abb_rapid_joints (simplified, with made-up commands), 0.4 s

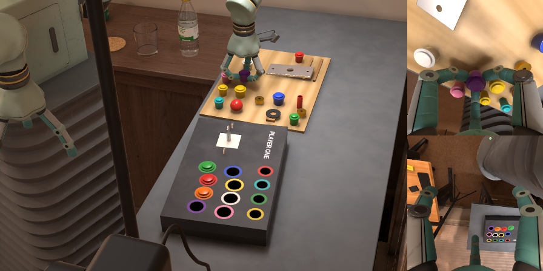R joints 103 42 -72 138 -107 125 145, 305 -168 274, 0 0 -100, 0 100 0, 142, tips 0 -82 147, 71 41 147, -71 41 147. L joints 49 104 -79 115 -113 69 -9, 239 556 35, 0 0 -100, 100 -5 0, 26, tips 0 23 132, 18 -10 131, -18 -10 131. Torso joints 409. Base. Camera 1208 -625 1022, -55 57 -61, 74 67 -5
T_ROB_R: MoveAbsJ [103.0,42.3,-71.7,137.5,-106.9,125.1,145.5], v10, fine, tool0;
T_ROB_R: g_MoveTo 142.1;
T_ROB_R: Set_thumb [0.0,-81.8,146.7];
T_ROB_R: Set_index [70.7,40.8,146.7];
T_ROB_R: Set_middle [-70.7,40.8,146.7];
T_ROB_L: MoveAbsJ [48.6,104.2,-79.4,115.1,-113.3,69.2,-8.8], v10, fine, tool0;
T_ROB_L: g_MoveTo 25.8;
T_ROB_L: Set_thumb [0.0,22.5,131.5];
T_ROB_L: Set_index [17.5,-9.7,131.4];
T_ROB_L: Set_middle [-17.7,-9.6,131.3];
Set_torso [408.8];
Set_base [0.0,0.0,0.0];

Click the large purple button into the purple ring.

T_ROB_R: MoveAbsJ [103.1,42.3,-71.7,137.4,-106.9,125.1,145.4], v10, fine, tool0;
T_ROB_L: MoveAbsJ [51.9,98.5,-64.0,126.0,-120.3,92.3,-10.1], v300, fine, tool0;
T_ROB_L: g_MoveTo 9.5;
T_ROB_L: Set_thumb [0.0,16.7,129.2];
T_ROB_L: Set_index [9.2,-5.5,127.3];
T_ROB_L: Set_middle [-9.5,-5.3,127.2];
